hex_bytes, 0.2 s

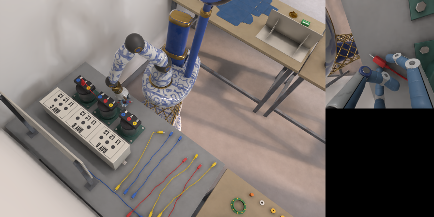R -115 1470 856, 34 94 3, -94 34 -10, 33, tips 0 28 102, 20 11 146, -19 11 147. Base. Camera 1488, 7 87 48, 100 -8 0

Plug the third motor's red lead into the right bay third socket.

800800800800800800D8D8008008007887BC7F287F7BC7E9800800800
